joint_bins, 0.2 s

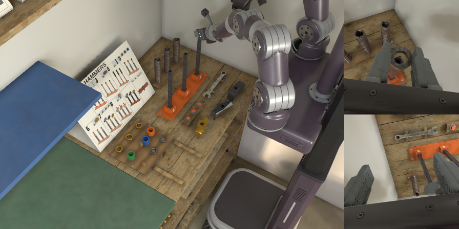R joints 16 20 8 121 0 32 -16, 379 -281 392, 0 0 -100, 0 100 0, 94. L joints -43 33 65 43 -152 14 -22, 523 -213 302, 64 -45 -62, -58 -82 0, 33. Torso joints 891. Base. Camera -85 1027 1452, 32 -53 -79, -85 -53 1

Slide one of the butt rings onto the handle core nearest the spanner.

128 129 128 127 128 128 128 255 128 129 127 128 128 128 128 0 128 128 128 128
